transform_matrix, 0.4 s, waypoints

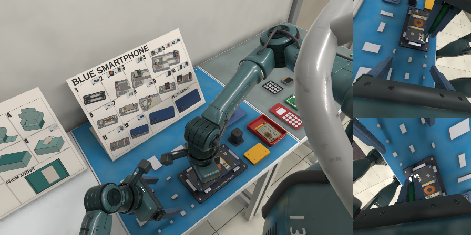R 346 -82 883, 0 0 -100, 88 -47 0, 12. L 403 9 867, -16 -62 -76, -97 26 0, 100. Base. Camera 151 191 1525, 46 -48 -75, -77 -64 -7
right matrix: 0.471 0.882 0.001 0.346 0.882 -0.471 0.005 -0.082 0.005 -0.001 -1.000 0.883; gripper: 0.012
left matrix: -0.197 -0.966 -0.165 0.403 -0.739 0.257 -0.623 0.009 0.644 -0.001 -0.765 0.867; gripper: 0.100
base: 0.000 0.000 0.000

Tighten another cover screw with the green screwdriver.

right matrix: 0.793 0.610 0.004 0.346 0.610 -0.793 0.002 -0.082 0.004 0.000 -1.000 0.881; gripper: 0.000
left matrix: -0.196 -0.967 -0.166 0.403 -0.739 0.257 -0.623 0.009 0.644 0.001 -0.765 0.867
